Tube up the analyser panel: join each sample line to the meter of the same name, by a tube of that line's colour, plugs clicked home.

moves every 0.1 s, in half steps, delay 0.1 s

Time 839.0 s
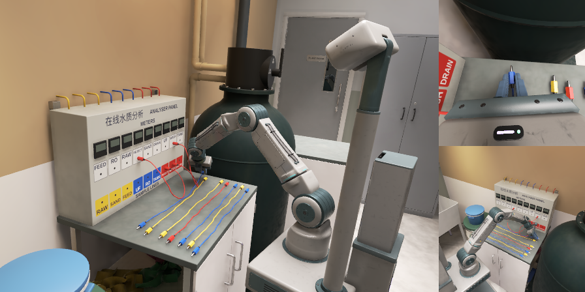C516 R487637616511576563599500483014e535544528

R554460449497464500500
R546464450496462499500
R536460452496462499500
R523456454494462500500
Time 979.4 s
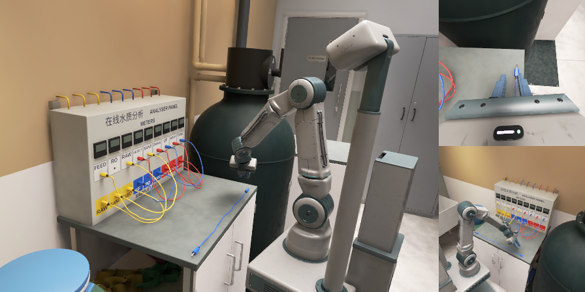C516 R535628579518576562596500472025e569519497

R518552516500518500500
R507530507500510500500
R500514503
R499504501
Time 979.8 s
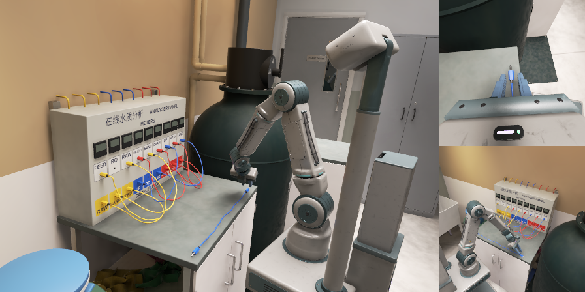C516 R538638582525576560592500461025e558523505

R500502500
hold
hold
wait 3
R500514506
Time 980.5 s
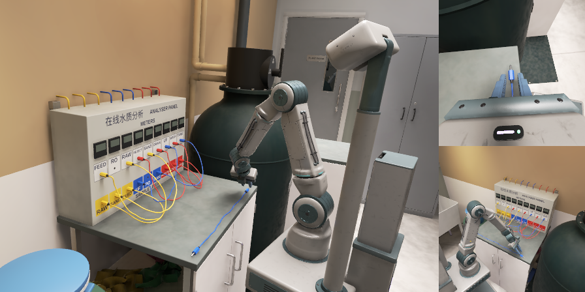C516 R538638582525576560592500462025e557523505

R500528511
R502534515
R505528513
R505522510499502501500
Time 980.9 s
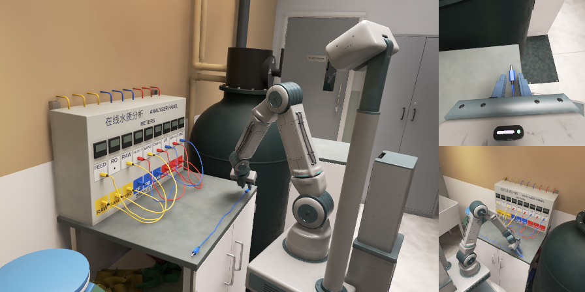C516 R538643585525576560592500462025e552526509

R503518508
R502512507
hold
hold
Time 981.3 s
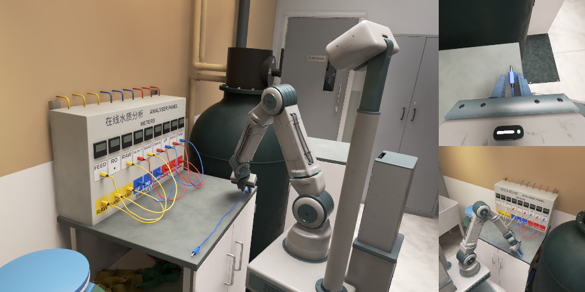C516 R539647586525577559592500461025e550527511

R500500500500500500475
R500500500
hold
hold
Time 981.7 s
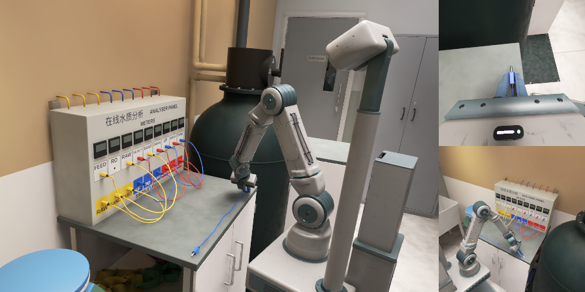C516 R539647586525577559592500461014e550527511

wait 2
R499478499500498500500
R493454499500496500500
R470432497499486501500
R443424497497476500500
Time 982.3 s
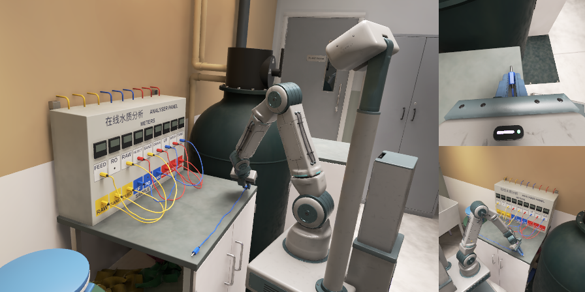C516 R536638586522577560594501465014e557524507

R425422496494468500500
R415424495494462500500
R413428494496460502500
R412430493496460502500
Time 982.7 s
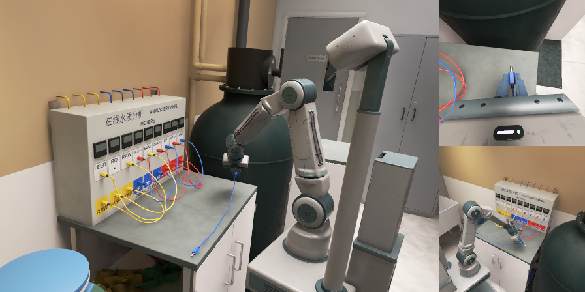C516 R519622585506579561599500490014e565520500

R413434491494460503500
R413440491496460504500
R416446488497460506500
R417450487497462506500
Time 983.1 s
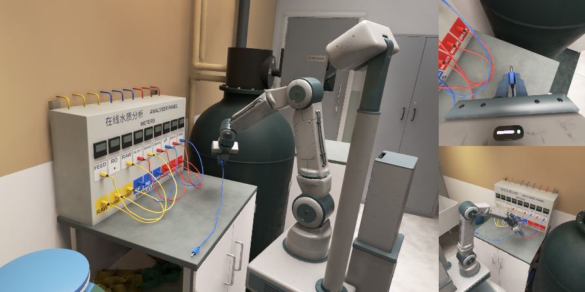C516 R501610582487581557598503518014e568519498

R420456484499462507500
R421462482498460509500
R423466481496462510500
R423470481498462511500
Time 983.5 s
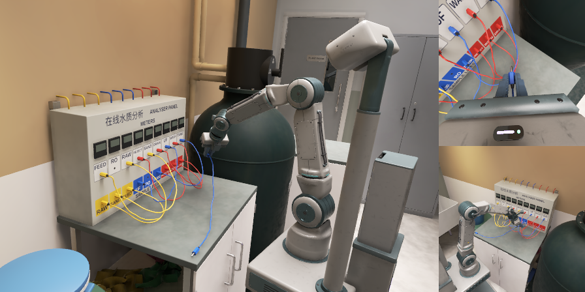C516 R485601578468581549589509544014e568519499

R424476479496462513500
R425478478496462513500
R428480478495464514500
R428486475492464515500
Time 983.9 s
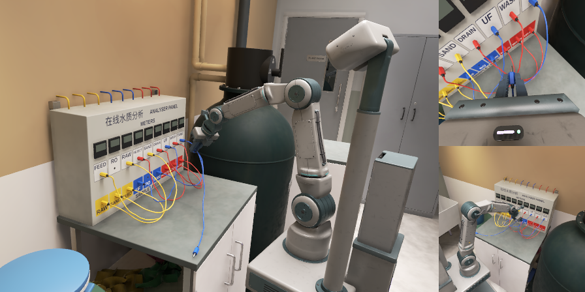C516 R471597574451579538576516563014e567520501

R427496474492462515500e494514554
R425508472492462515500
R425530472492466512500
R424556471492468509500
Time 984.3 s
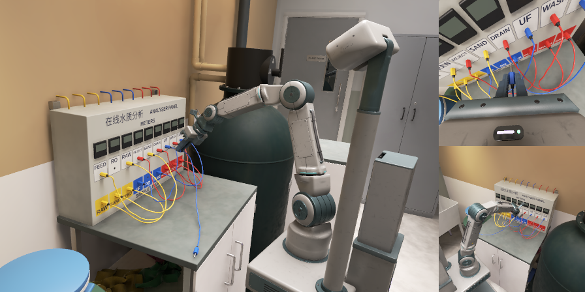C516 R454598568435574517553528580014e564524515

R434580475496476504500
R448594482497484503500
R457598482500488500500
R463596485500490500500
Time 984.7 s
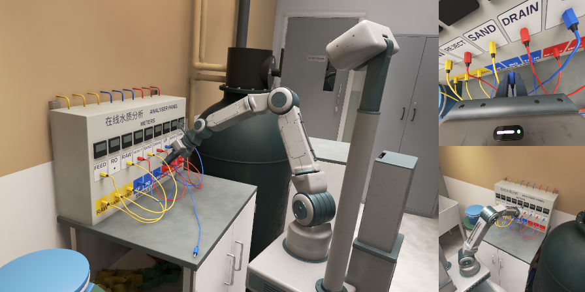C516 R442616563432573506541531586014e555534529

R470576486500492500500
R478552491500494500500
R488528495
R496514499500498500500
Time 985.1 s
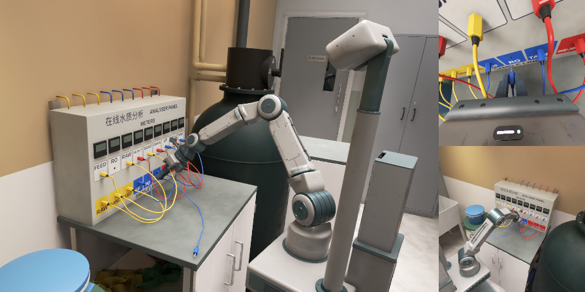C516 R437628561432573503537531588014e550540536

R500504500
R500500500
hold
hold
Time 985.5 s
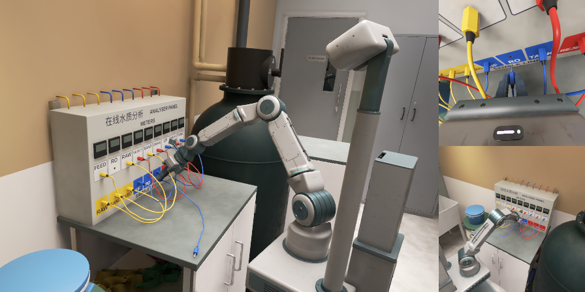C516 R437629561432573502536531588014e550540536

hold
hold
R500500500
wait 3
Re489494485
Re483490474
Re482490470
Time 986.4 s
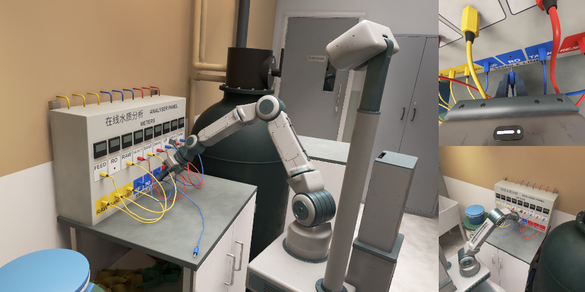C516 R437629561432573502536531588014e548539534

Re483492471
R501500501e482492470
Re479492467
Re477492466
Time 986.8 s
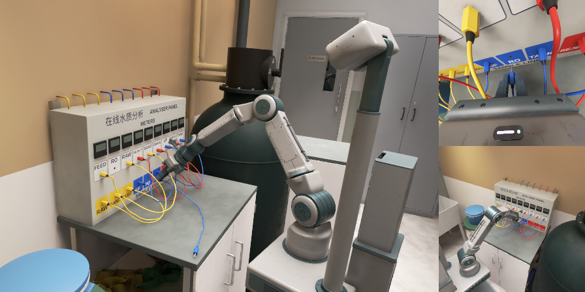C516 R437629561432573502536531588014e544538527

R501500501e476494464
Re476494467
hold
R500498500
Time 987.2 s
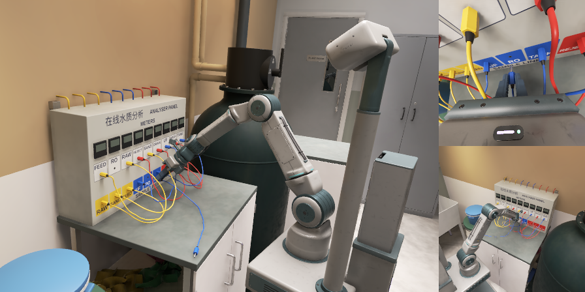C516 R437629561432573502536531588014e540537521

hold
hold
hold
R485502508
R469502513
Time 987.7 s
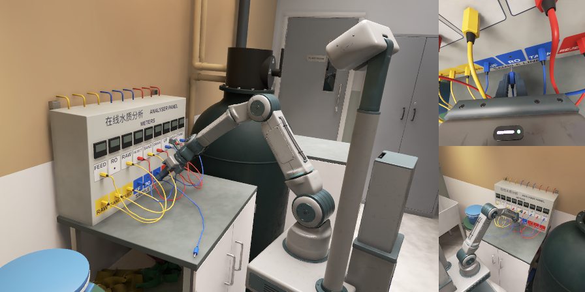C516 R437629561432573502536531588014e539537521

R465504514
R471502511
R475500512500502503500
R474500511
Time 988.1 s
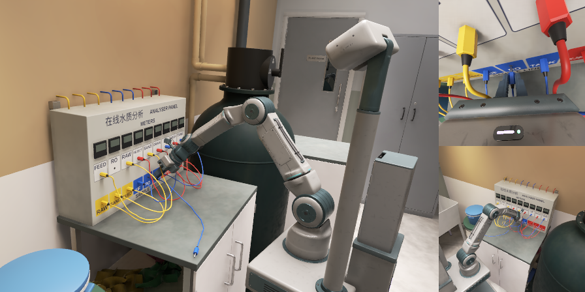C516 R430629564432573502536531588014e534541522

R471500517500504503500
R467500518501506501500
R467500518
R464502519503506506500
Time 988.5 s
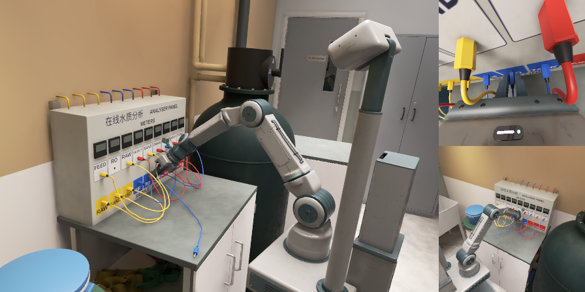C516 R429629564432574501537532587014e532542522

R471502517
R474502517
R482500514503504506500
R490500507504500504500
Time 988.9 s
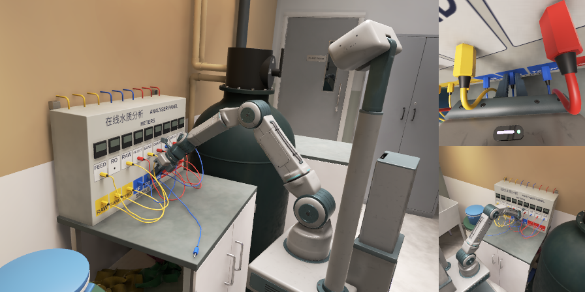C516 R427630565432574502537532587014e531543522

R496500504
R501498501503500503500
R503498503501500501500
hold
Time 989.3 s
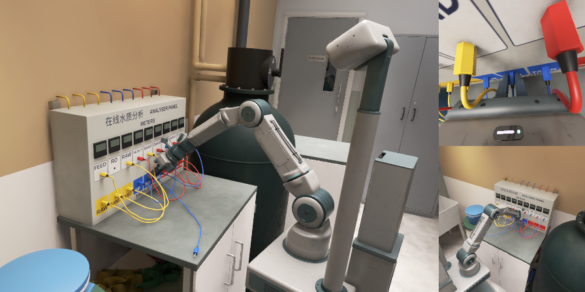C516 R427630565432573502536531588014e532542523

R501498501
hold
R503498503501500501511
hold
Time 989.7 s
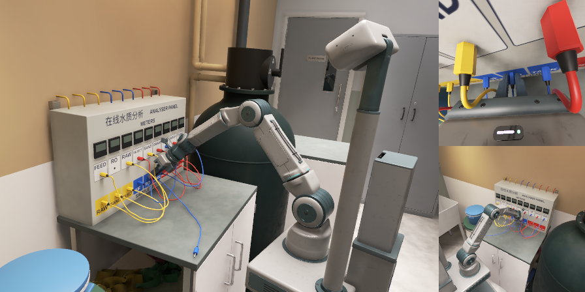C516 R427630565432573502536531588014e533542523

R503498503500500500500
hold
R501498499
R515484498
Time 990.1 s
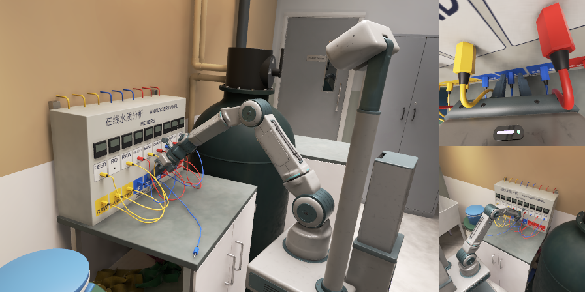C516 R428629565432573502536531588025e533542523

R533466500501498499500
R554444498508494497500
R568428497515490495500
R575420492521484492500
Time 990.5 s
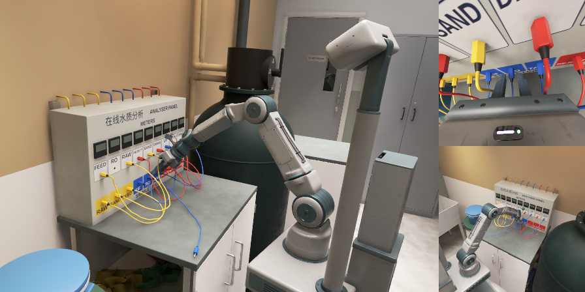C516 R436621565432574503534527590025e542534518

R576418491524482492500
R577424484524478492500
R575434471522472493500
R567454453518466495500
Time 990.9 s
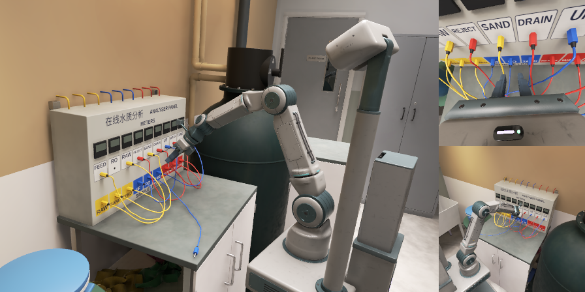C516 R450606563435576507524512596025e552526510

R558474437514464497500
R546494423508462500500
R537506418503460500500
R530516414501460499500
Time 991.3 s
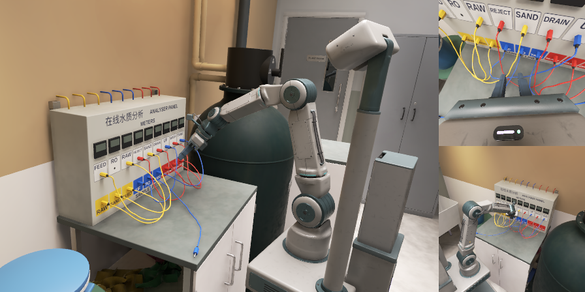C516 R463600548435576497495500600025e566520500

R530518411500460500500
R530518411500460500500
R530520411499460499500
R530520411499460499500
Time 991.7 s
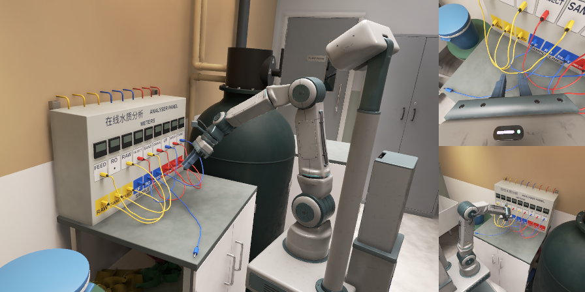C516 R470603530439577479467499594025e570519496

R530520411499460499500
R532518412500460500500
R530520411500460500500
R530520411499460499500
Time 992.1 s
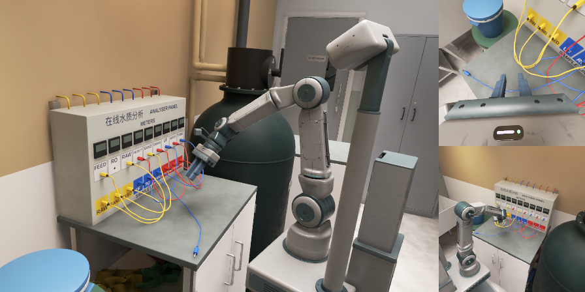C516 R476607514447577465445500583025e572518494

R530520414499460499500
R530520414500460500500
R530524414499460501500
R526530415499460499500
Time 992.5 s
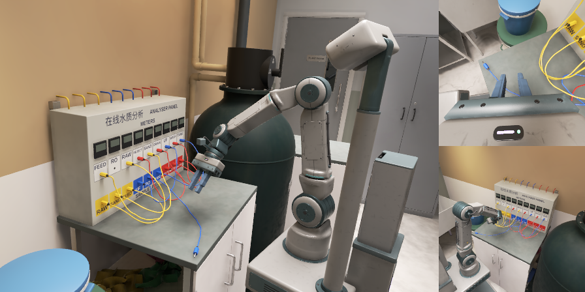C516 R482611496459577451423500564025e573518492

R523538421499460499500
R519546423500460500500
R515556427500462500500
R508568435500462500500
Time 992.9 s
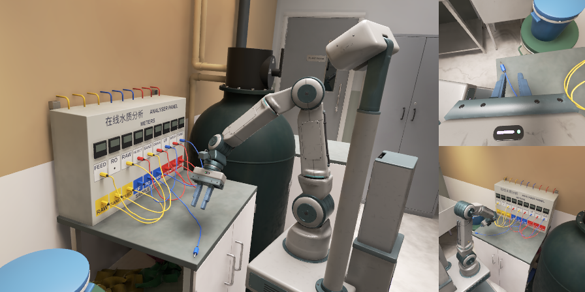C516 R487620476477577440407500536025e565519494

R505574445500464500500
R501566460500472500500e430526523
R497550473500482500500
R498530487500490500500
